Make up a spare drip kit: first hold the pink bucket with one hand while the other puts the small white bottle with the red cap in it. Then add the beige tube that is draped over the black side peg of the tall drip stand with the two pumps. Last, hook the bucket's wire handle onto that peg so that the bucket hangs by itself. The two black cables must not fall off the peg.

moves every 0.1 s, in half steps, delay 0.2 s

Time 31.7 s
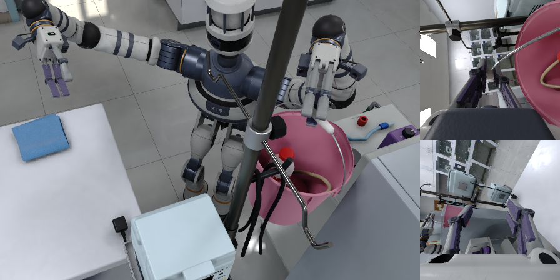C552 R421681429543537418455588515070e414711518 L559630367471511405512599508013e604682439

L491498468498516501500
L494498485
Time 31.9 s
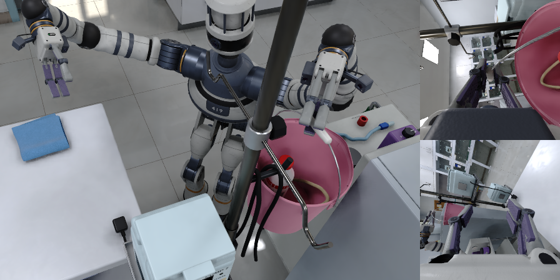C552 R421681429543537418455588515070e414711518 L558630361460511409513599507013e602683437

hold
hold
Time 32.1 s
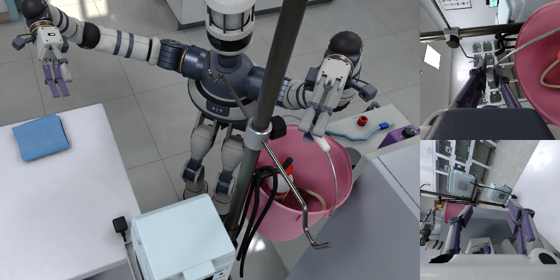C552 R421681429543537418455588515070e414711518 L557630359457511410513599506013e601683437

L500498500
hold
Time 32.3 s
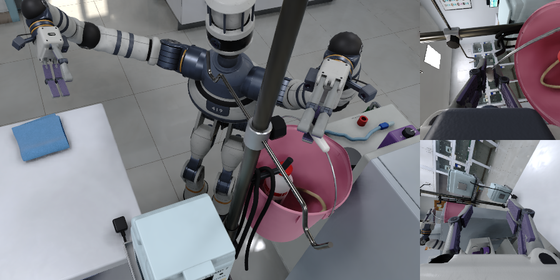C552 R421681429543537418455588515070e414711518 L557630359458511410513599506013e601683437

hold
hold
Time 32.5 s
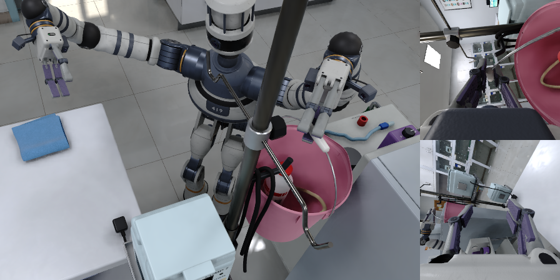C552 R421681429543537418455588515070e414711518 L557630359458511410513599506013e601683437

hold
hold
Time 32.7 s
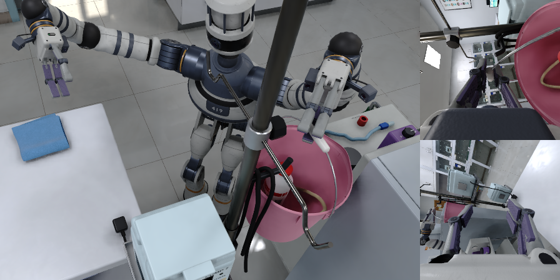C552 R421681429543537418455588515070e414711518 L557630359458511410513599506013e601683437

hold
L496498498
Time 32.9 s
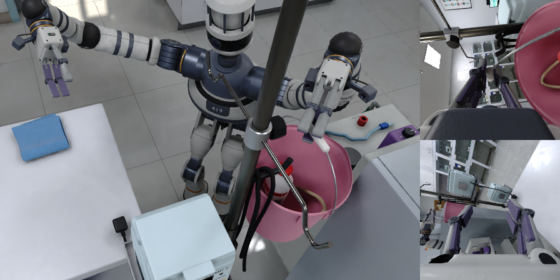C552 R421681429543537418455588515070e414711518 L557630359458511410513599506013e601683437

L478498490
L457500482
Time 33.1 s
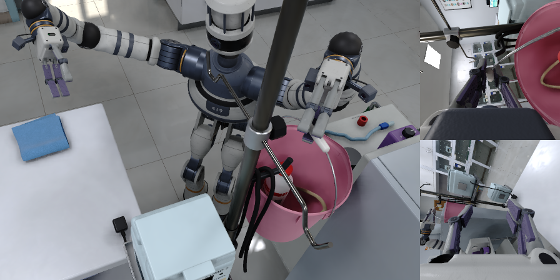C552 R421681429543537418455588515070e414711518 L557630359458511410513599506013e601683437

L445502477
L444502475
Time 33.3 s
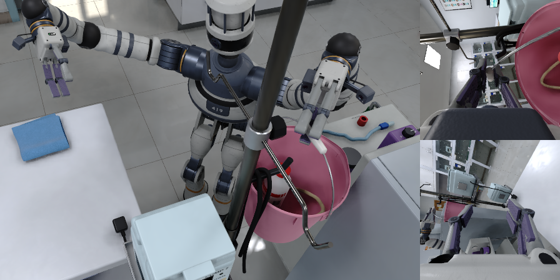C552 R421681429543537418455588515070e414711518 L553630357457511410513599506013e597682437

L445500474
L448502475
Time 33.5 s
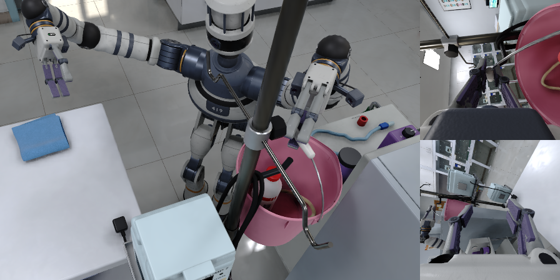C552 R421681429543537418455588515070e414711518 L547631354457511410513599506013e591681437

L462518483498500501500
L475536489e526536466
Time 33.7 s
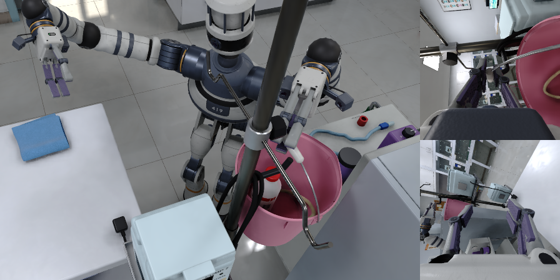C552 R421681429543537418455588515070e414711518 L542631352457511410513599506013e585680438

L491540493
L498528497498502501527
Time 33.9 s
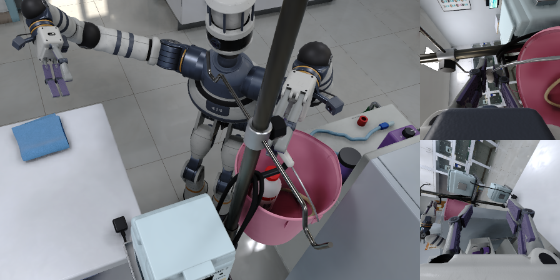C552 R421681430543537418455588515070e414711518 L539633351458511410513599506013e584680437

L498512501500502500500
hold
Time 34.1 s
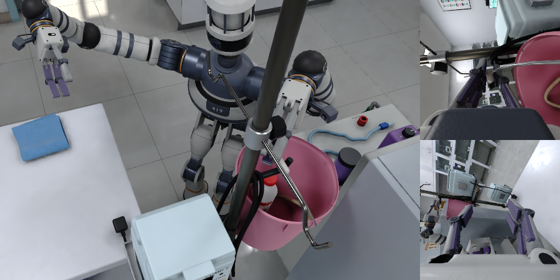C552 R421681429543537418455588516070e414711517 L539638350458510410513599505013e590686432

hold
hold
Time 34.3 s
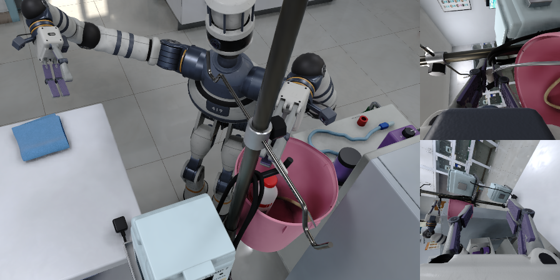C552 R421681430543537418455588515070e414711517 L539638350458510410513599505013e591686432

hold
hold
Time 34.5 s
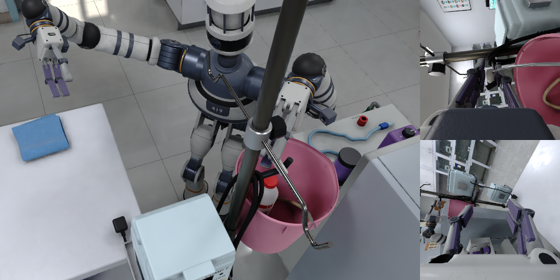C552 R421681429543537418455588515070e414711517 L539638350457510410513599505030e591686432

hold
hold
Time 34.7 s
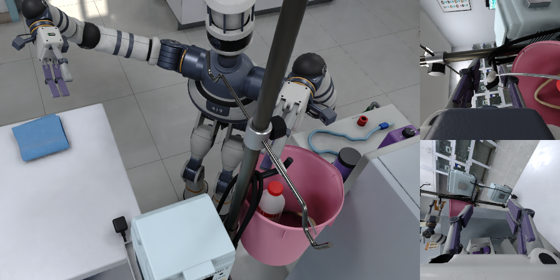C552 R421681429543537418455588515070e414711517 L539638350457511410513599506040e591686432

hold
hold
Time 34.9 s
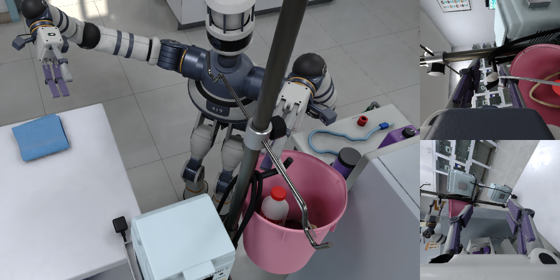C552 R421681429543537418455588515070e414711517 L539638350457511410513599506040e591686432

hold
L518492538
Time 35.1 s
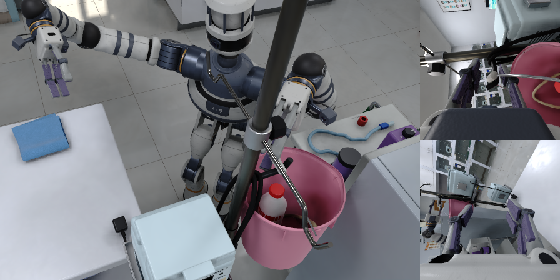C552 R421681429543537418455588515070e414711517 L539638351457511410513599506040e591686432

L535482579500500500512
L546476601e566498517
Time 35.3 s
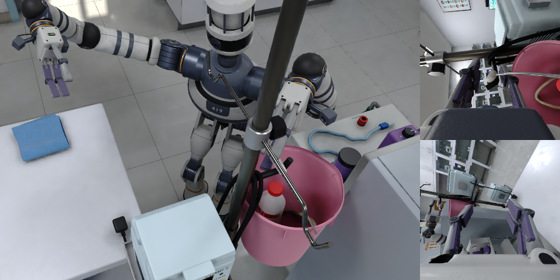C552 R421681429543537418455588516070e414711517 L540638353457511410513599506040e593686432

L539478600502502499523e552494521
L533480599e545490525
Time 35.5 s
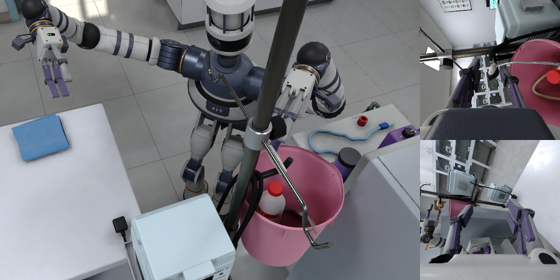C552 R421681429543537418455588515070e414711517 L543636361458510410512599505040e598686433

L534478601502500499526e538486529
L538478603e532484530
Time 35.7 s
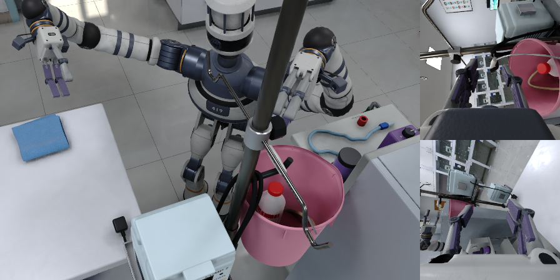C552 R421681429543537418455588515070e414711517 L547634371457510410513599505060e603686435

L533480594e525484530
L521486562
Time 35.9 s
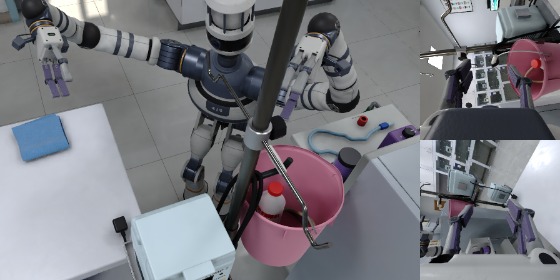C552 R421681429543537418455588515070e414711518 L551632382457509410512599505075e608685438

hold
L503500501
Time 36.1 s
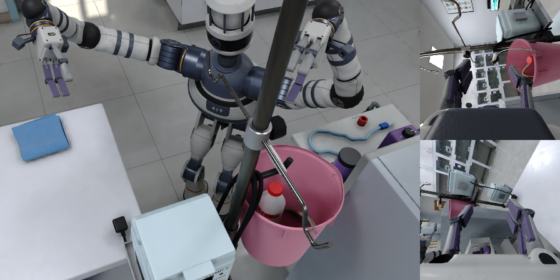C552 R421681430543537418455588515070e414711518 L554629392457510410513599505075e611683441

hold
hold
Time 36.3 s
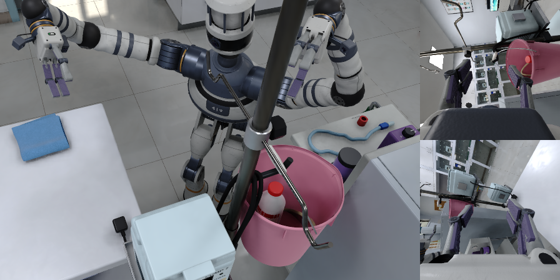C552 R421681429543537418455588515070e414711518 L554629392457510410513599505075e611683442

hold
hold
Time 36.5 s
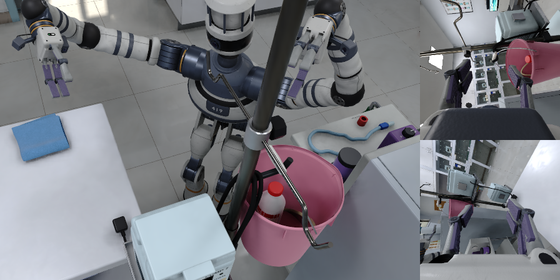C552 R421681430543537418455588515070e414711518 L555629392457510410513599505075e611683442

hold
hold
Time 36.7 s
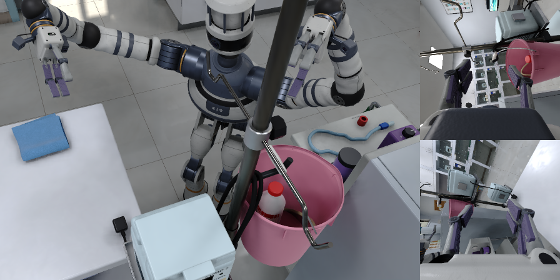C552 R421681430543537418455588515070e414711518 L555629392457511410513599506075e611683442

hold
hold
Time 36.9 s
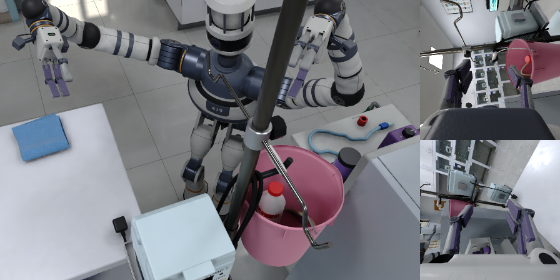C552 R421681429543537418455588515070e414711518 L555629392457511410513599506075e611683442

hold
hold
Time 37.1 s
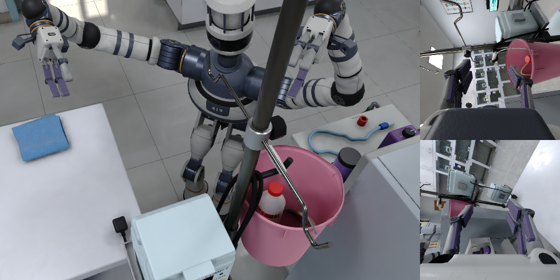C552 R421681429543537418455588515070e414711518 L555629392457511410513599506075e611683442

hold
hold
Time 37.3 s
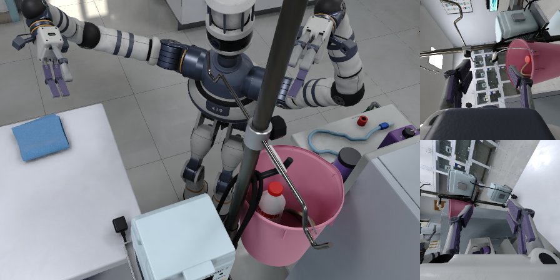C552 R421681429543537418455588515070e414711518 L555629392457511410513599506075e611683442

done
